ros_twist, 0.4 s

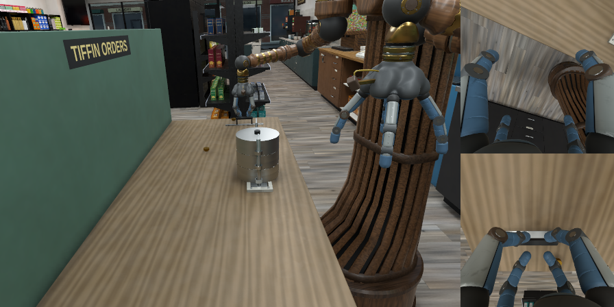R 407 -589 71, 0 0 -100, 50 -87 0, 47, tips 0 -33 179, 33 0 179, 0 33 179, -33 0 179. L 377 537 278, 0 0 -100, 79 -61 0, 195, tips 0 110 179, 110 0 179, 0 -110 179, -110 0 179. Base. Camera 863 1109 537, -19 -91 -38, -97 23 -5

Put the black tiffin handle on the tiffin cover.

right_twist: {linear: {x: 0.000, y: 0.000, z: -0.051}, angular: {x: 0.00, y: 0.00, z: 0.00}}
right_gripper: {position: 0.047}
right_thumb: {thumb_x: 0.000, thumb_y: 0.000, thumb_z: 0.000}
right_index: {index_x: 0.000, index_y: 0.000, index_z: 0.000}
right_middle: {middle_x: 0.000, middle_y: 0.000, middle_z: 0.000}
right_ring: {ring_x: 0.000, ring_y: 0.000, ring_z: 0.000}
left_twist: {linear: {x: 0.000, y: 0.000, z: 0.000}, angular: {x: 0.00, y: 0.00, z: 0.00}}
left_gripper: {position: 0.195}
left_thumb: {thumb_x: 0.000, thumb_y: 0.000, thumb_z: 0.000}
left_index: {index_x: 0.000, index_y: 0.000, index_z: 0.000}
left_middle: {middle_x: 0.000, middle_y: 0.000, middle_z: 0.000}
left_ring: {ring_x: 0.000, ring_y: 0.000, ring_z: 0.000}
cmd_vel: {linear: {x: 0.000, y: 0.000}, angular: {z: 0.000}}
